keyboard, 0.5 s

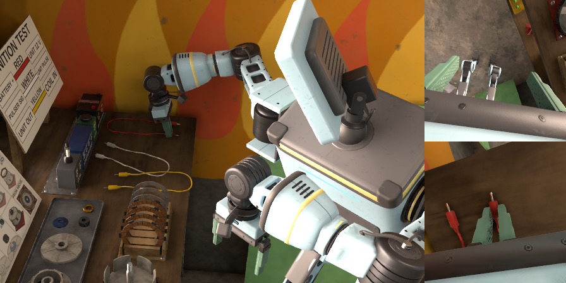R -78 1065 1603, 26 97 -2, -8 0 -100, 11. L 115 868 851, 0 100 0, -72 0 69, 110. Base. Camera 1902, 4 56 83, 100 -7 0

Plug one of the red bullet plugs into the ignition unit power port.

R> a4 r33 s4 e13 x11
